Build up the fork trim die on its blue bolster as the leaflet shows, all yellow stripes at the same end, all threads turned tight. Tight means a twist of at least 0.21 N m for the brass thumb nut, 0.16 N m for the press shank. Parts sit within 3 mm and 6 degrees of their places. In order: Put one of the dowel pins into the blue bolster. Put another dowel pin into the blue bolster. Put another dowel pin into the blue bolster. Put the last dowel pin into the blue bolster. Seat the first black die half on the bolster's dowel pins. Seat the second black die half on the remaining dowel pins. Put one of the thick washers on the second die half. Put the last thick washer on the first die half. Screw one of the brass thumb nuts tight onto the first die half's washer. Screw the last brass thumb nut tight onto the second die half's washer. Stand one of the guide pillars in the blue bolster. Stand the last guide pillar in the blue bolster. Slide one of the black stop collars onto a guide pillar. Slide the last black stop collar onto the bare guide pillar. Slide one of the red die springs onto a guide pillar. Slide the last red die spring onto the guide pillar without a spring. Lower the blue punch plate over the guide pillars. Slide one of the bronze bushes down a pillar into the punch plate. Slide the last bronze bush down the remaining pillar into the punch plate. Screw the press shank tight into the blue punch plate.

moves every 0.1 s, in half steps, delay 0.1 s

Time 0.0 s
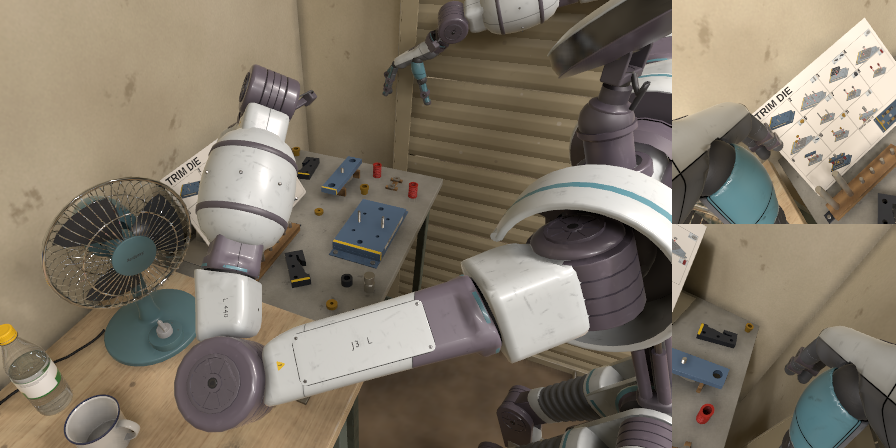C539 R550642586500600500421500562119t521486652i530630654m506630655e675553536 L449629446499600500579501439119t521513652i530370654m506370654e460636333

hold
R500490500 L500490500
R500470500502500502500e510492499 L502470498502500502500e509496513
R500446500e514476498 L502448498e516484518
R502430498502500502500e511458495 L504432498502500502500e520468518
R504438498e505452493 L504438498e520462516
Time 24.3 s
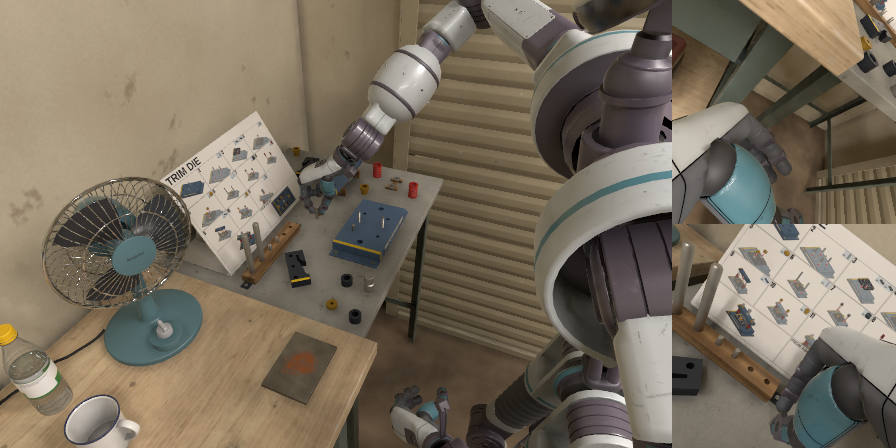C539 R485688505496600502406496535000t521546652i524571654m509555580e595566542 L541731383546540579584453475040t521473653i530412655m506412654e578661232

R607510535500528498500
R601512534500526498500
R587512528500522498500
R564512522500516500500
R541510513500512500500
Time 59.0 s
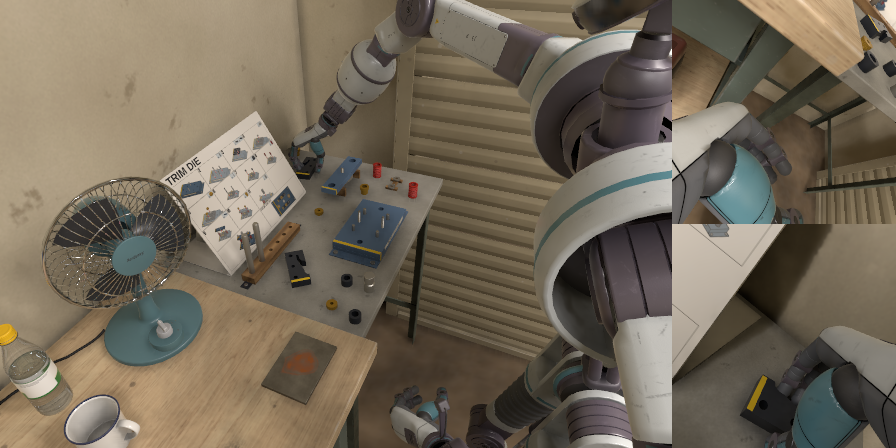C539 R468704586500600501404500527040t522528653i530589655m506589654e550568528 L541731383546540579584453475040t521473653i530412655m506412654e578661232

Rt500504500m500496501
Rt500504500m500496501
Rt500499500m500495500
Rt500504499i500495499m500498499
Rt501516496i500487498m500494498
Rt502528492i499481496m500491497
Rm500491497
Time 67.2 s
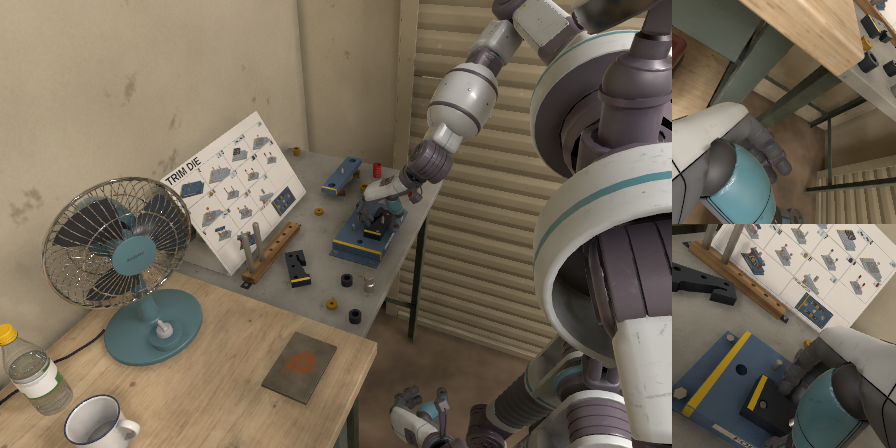C539 R524695495503600509410499543050t521522653i530593654m506594654e613572544 L541731383546540579584453475040t521473653i530412655m506412654e578661232

R498446500
R483448490500494502500
R458464477498486502500
R431486466498476500500
R409502455496470500500
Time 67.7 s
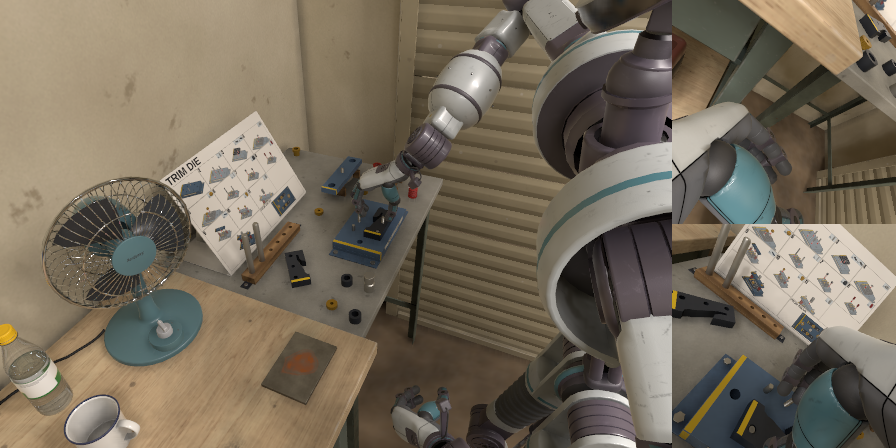C539 R514685490501600508405498532050t521522653i530593654m506594654e609566543 L541731383546540579584453475040t521473653i530412655m506412654e578661233

R400512446496466500500
R400518444494466499500
R402520446494466501500
R403522448494466501500
R403524448494466501500e386492461
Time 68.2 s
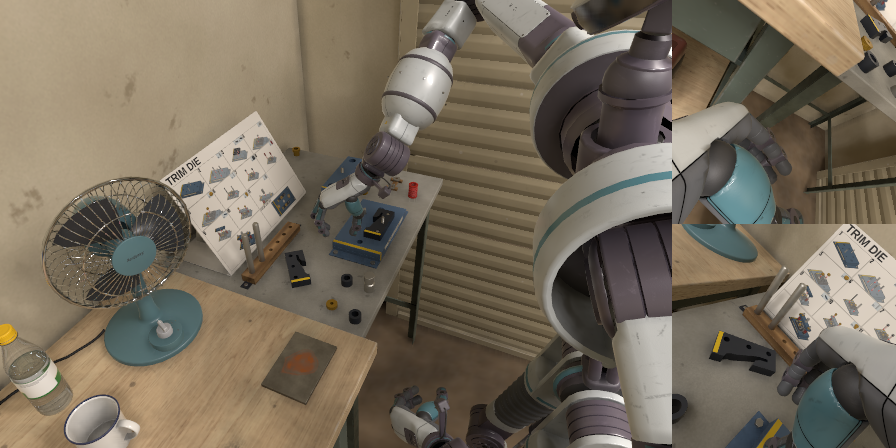C539 R490690477500600505400500505050t521522653i530593654m506594654e574558537 L541731383546540579584453475040t521473653i530412655m506412654e578661233

R401526448494466501500
R409524453496470502500
R422522461496474500500
R443516471496480500500
R464510482496488502500
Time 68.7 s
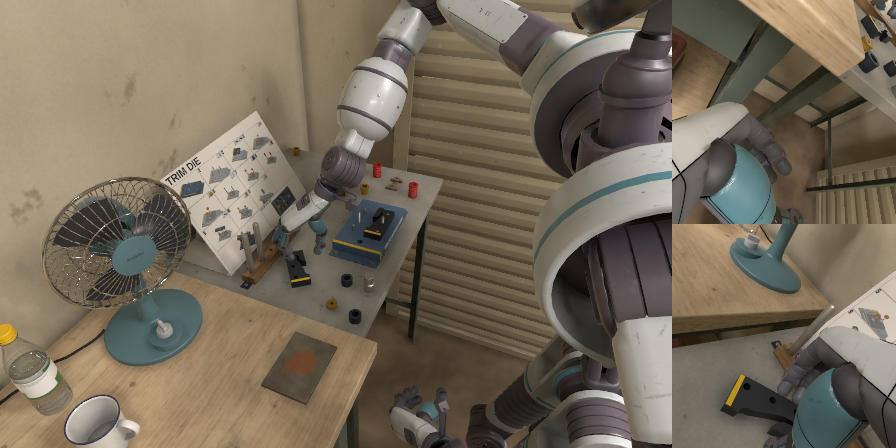C539 R468696465501600501402501480050t521522653i530593654m506594654e550557525 L541731383546540579584453475040t521473653i530412655m506412654e578661233

R483506492498494502500
R492500499
hold
hold
R500502500
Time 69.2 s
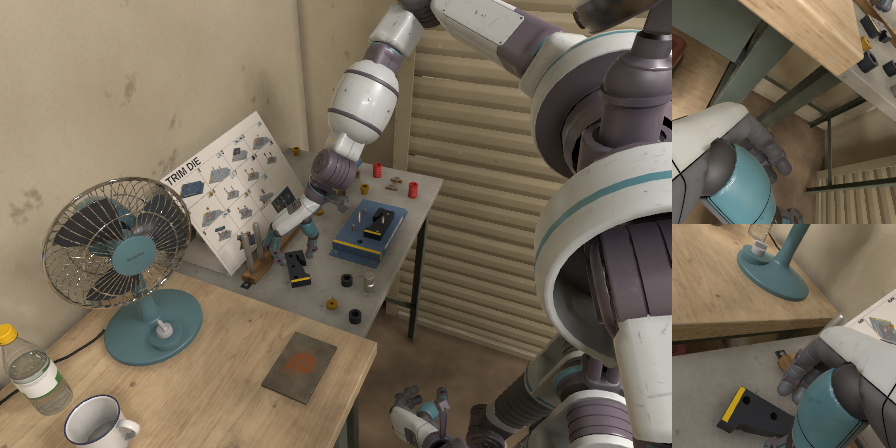C539 R466696464500600500403500477050t521522653i530593654m506594654e548558524 L541731383546540579584453475040t521473653i530412655m506412654e578661232

R498508496
R497516494t501506500i500496500m500498500
R496528496t500501500i500499500
R496536498t500503500i500498500
R498534498t500511498i500493499m500495499
